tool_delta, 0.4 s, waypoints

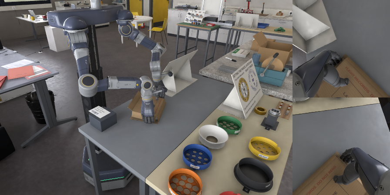R 40 693 975, 13 81 57, 0 57 -82, 61, tips 15 9 124, 21 85 125, 4 83 125, -12 86 122, -28 88 110. L 97 686 1167, -15 87 -47, -46 -48 -75, 64, tips 15 -8 125, 21 -88 125, 4 -87 125, -13 -86 122, -27 -84 111. Base. Camera 730, 0 50 86, 100 -1 0

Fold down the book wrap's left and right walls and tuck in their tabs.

R500498503502500500498t500500501i500495500m501502500r500500500l500500500 L500504504498500500497t500500500i500505501m500501500r500500500l499497498 B500500500
